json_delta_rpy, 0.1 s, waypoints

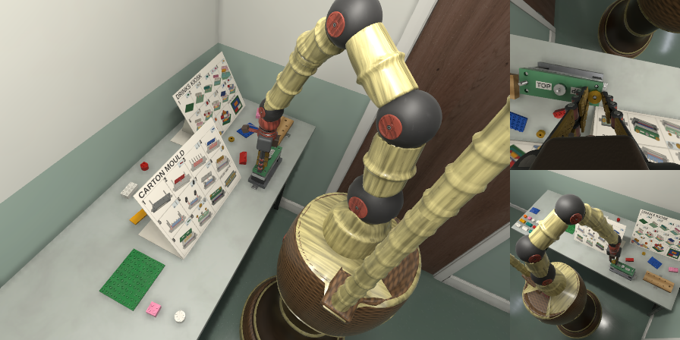R 438 -164 112, 0 0 -100, -38 93 0, 27. Base. Camera 79 555 993, 31 -58 -75, -81 -57 11

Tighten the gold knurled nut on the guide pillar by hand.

{"arm": {"position": {"x": -0.2, "y": -0.4, "z": 1.4}, "rotation": {"roll": 0.0, "pitch": 0.1, "yaw": -26.0}, "grip": 0.28}, "base": {"forward": -0.2, "left": -0.6, "turn_left": 0.0}}
